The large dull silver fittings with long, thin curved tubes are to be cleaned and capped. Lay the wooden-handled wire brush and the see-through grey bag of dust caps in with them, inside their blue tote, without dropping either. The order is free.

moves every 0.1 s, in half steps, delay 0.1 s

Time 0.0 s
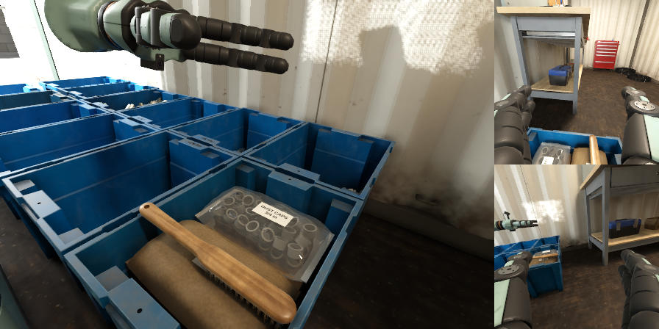C528 R458513178572511568566519427152t500408677i515590678m485590678e357432138 L497501321585508449449490414152t500592677i515409678m485409678e443417398

hold
L500502500502500501500t500496500i500504500m500504500
L501508498504500505500t500493500i500508500m500508500
L502518494509502512500t500490500i500510500m500510500
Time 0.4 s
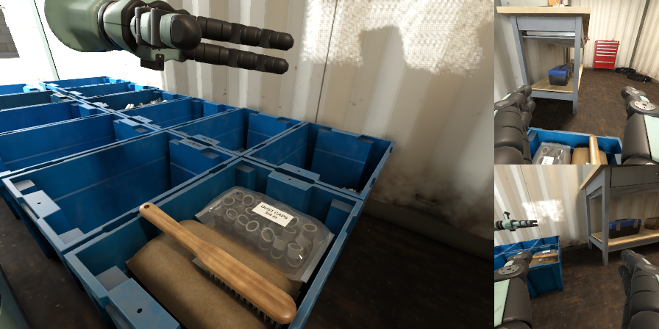C528 R458513178572511568566519427152t500408677i515590678m485590678e357432138 L497502321585508449449490414152t500591677i515411678m485411678e443417398

L503530492515502519500t500490500i500510500m500510500
L502538491520502526500t500491500i500510500m500510500
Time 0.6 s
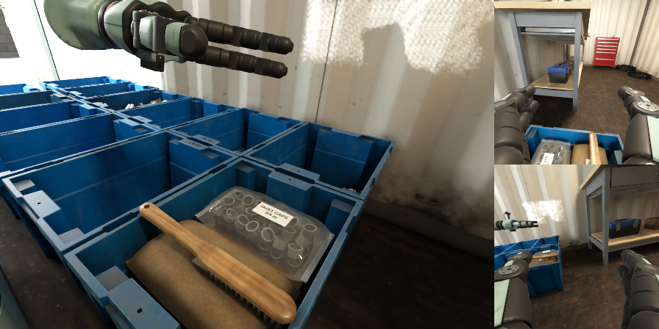C528 R458513178572511568566519427152t500408677i515590678m485590678e358432138 L497503320585513448449490414144t500585677i515418678m485418678e444415396

L500542490521504529500t500493500i500510500m500510500
L496544489522504530500t500494500i500510500m500510500
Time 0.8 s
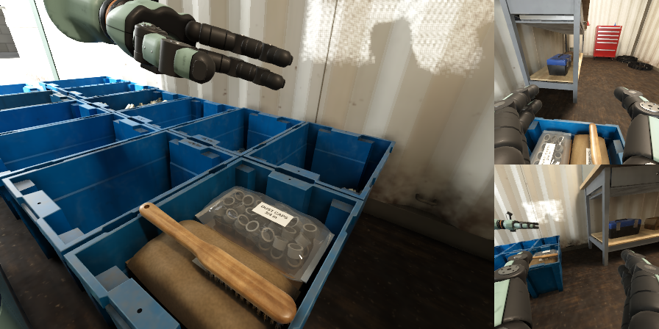C528 R458513178572511568566519427152t500408677i515590678m485590678e358432138 L497508319583523449450491414131t500578677i515424678m485424678e446411392

L496544489524504531500t500494500i500511500m500511500
L491542488525502532500t500493500i500511500m500511500
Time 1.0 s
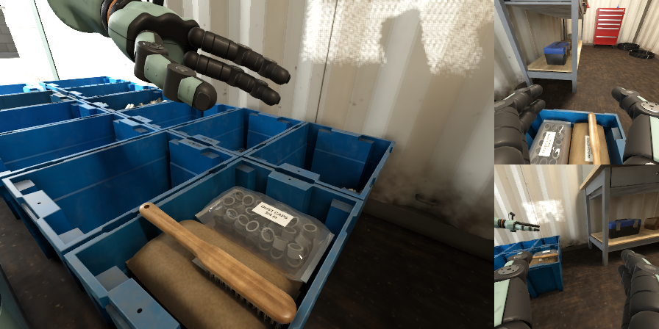C528 R458513178572511568566519427152t500408677i515590678m485590678e358432138 L497513318579536450449493414121t500574677i515430678m485430678e449406388

L489540489525502532500t500493500i500510500m500510500
L484538488523504533500t500492500i500504500m500504500
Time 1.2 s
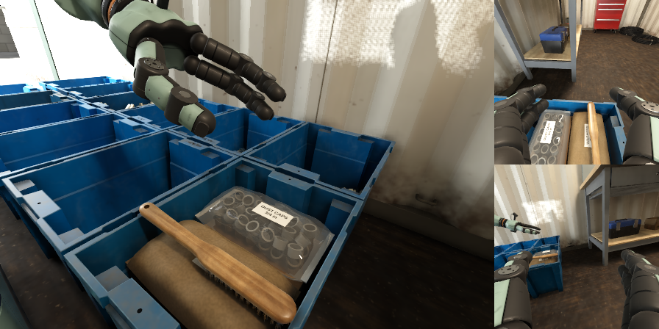C528 R458513178572511568566519427152t500408677i515590678m485590678e358432138 L496518317574548453449494414110t500570677i515437678m485437678e451401382

L481538488523504533500t500492500i500504500m500504500
L479538488524504531500t500498500i500500499m500500499
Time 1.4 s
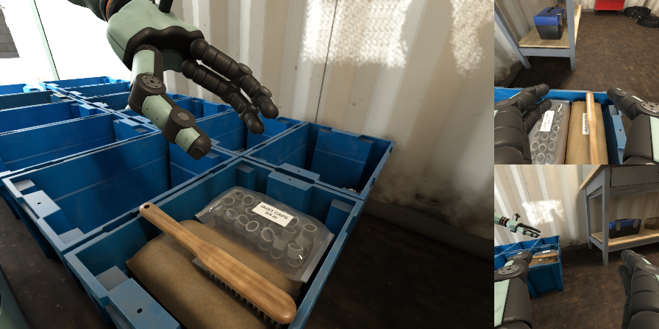C528 R458513178572511568566519427152t500408677i515590678m485590678e358432138 L494522316567560456448495414101t500565677i515442678m485442678e453397376

L476538489524504531500t500497500i500507500m500507500
L470536489524502531500t500501499i500501500m500501500
